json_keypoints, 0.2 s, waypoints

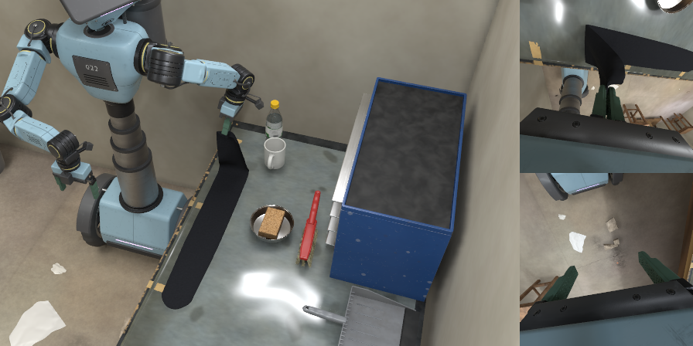R 448 82 168, 0 0 -100, 0 100 0, 110. L 104 468 236, 23 -20 -95, 97 0 24, 4. Camera 1439 1000 1569, -65 -20 -73, -30 96 0
{"right": {"points": [447.7, 82.3, 287.9, 447.7, 17.2, 167.9, 447.7, 147.2, 167.9]}, "left": {"points": [75.9, 491.2, 350.6, 115.6, 467.5, 239.2, 92.4, 467.5, 233.5]}}

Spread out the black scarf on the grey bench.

{"right": {"points": [447.6, 82.3, 287.9, 447.6, 17.2, 168.0, 447.5, 147.2, 167.8]}, "left": {"points": [43.4, 487.1, 310.8, 75.5, 465.3, 196.6, 52.2, 465.3, 192.5]}}
